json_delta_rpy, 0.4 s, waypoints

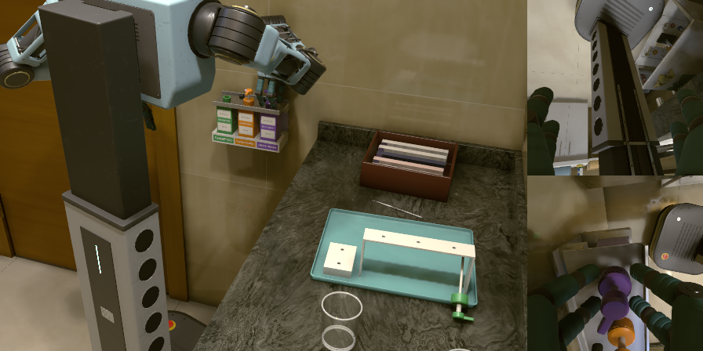R 508 -5 947, 0 0 -100, -98 -21 0, 27, tips 18 -22 131, 19 22 131, -19 22 131, -19 -21 131. L 156 229 924, -41 -39 -83, 54 -83 13, 112, tips 19 66 131, 19 -66 131, -19 -66 131, -19 66 131. Base. Camera -816 -959 1644, 69 51 -51, 60 -80 1

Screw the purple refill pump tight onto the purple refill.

{"right": {"position": {"x": 1.2, "y": 0.3, "z": -2.4}, "rotation": {"roll": 0.4, "pitch": -0.1, "yaw": 29.6}, "thumb": {"thumb_x": 0.0, "thumb_y": -0.1, "thumb_z": 0.0}, "index": {"index_x": 0.0, "index_y": -0.3, "index_z": 0.2}, "middle": {"middle_x": 0.0, "middle_y": 0.1, "middle_z": -0.2}, "ring": {"ring_x": 0.0, "ring_y": -0.3, "ring_z": 0.1}}, "left": {"position": {"x": 0.2, "y": 0.2, "z": 0.0}}, "base": {"forward": 0.0, "left": 0.1, "turn_left": 0.0}}
